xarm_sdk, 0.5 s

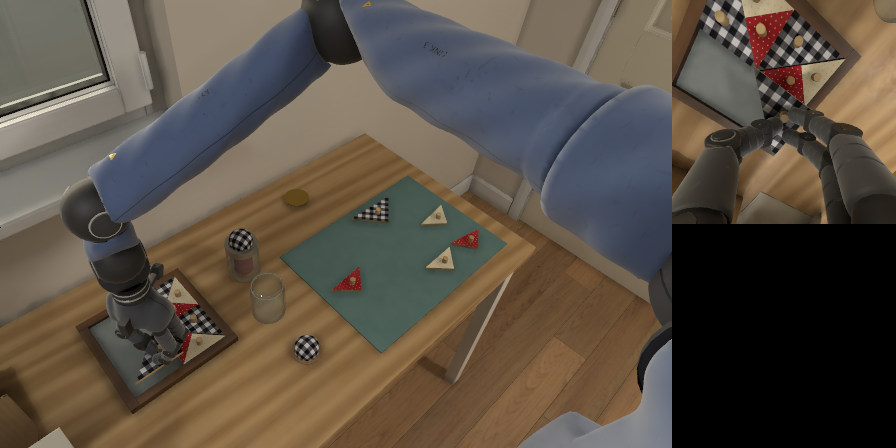R 740 -177 840, -2 0 -100, -97 -25 2, 1, tips 0 -13 177, 15 14 179, -15 8 177. Camera 266 100 1691, 29 -63 -72, -88 -47 6
arm.set_servo_cartesian([740.4, -177.2, 840.5, 179.1, 0.3, -75.4])
arm.set_gripper_position(8)
arm.move_thumb(0.0, -12.7, 176.5)
arm.move_index(15.2, 14.0, 179.1)
arm.move_middle(-15.2, 8.5, 177.0)

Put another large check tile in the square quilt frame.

arm.set_servo_cartesian([743.1, -170.8, 822.5, 179.7, 0.2, -75.4])
arm.set_gripper_position(0)
arm.move_thumb(0.0, -10.7, 175.5)
arm.move_index(15.2, 8.6, 177.3)
arm.move_middle(-15.2, 9.4, 177.0)
